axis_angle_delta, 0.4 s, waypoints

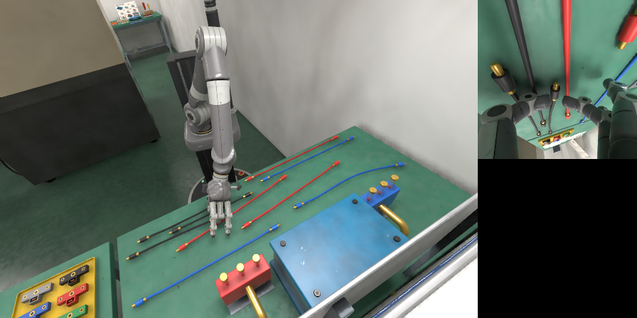R 547 -10 23, 40 -36 -85, 91 28 31, 18, tips 0 -23 158, 30 93 177, 0 18 160, -30 93 177. Base. Camera 1048 115 811, -72 3 -70, 16 98 -12

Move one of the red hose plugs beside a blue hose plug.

position: 0.2 0.5 2.3; rotation: 0.27 0.65 0.71 0.7; gripper: 2.6; thumb: 0.0 -0.3 0.0; index: 0.0 3.0 -1.8; middle: 0.0 0.6 0.0; ring: 0.0 2.7 -1.6
base: 0.0 0.0 0.0
